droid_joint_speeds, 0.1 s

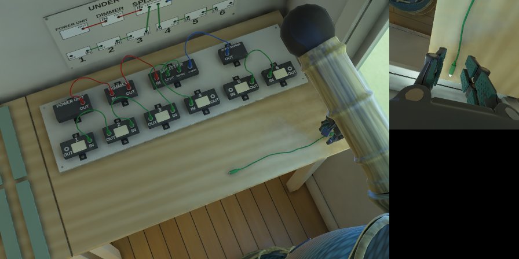R joints 112 -3 -28 129 -64 31 151, 449 -416 52, 0 0 -100, 99 -16 0, 41. Torso joints 773. Camera 224 287 1571, 30 -19 -94, -53 -85 0

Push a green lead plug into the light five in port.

[-0.07, 0.05, 0.03, -0.08, 0.02, -0.03, 0.03, 0.64, -0.002]
